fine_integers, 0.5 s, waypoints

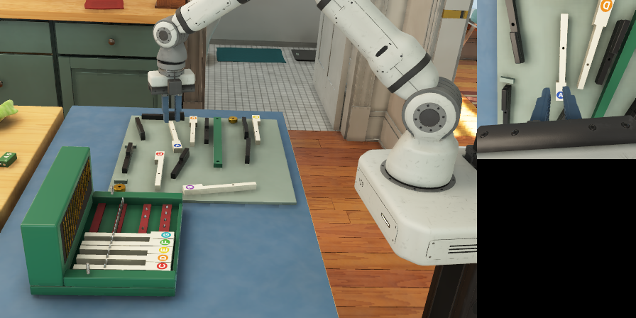R 602 -313 968, 0 1 -100, -98 -19 0, 19. Camera 647 1046 1571, -15 -87 -47, -99 14 5
60157,-31262,96849,-24195,19962,49,1851

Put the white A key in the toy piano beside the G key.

59283,-35168,94079,-23231,21058,22,1851
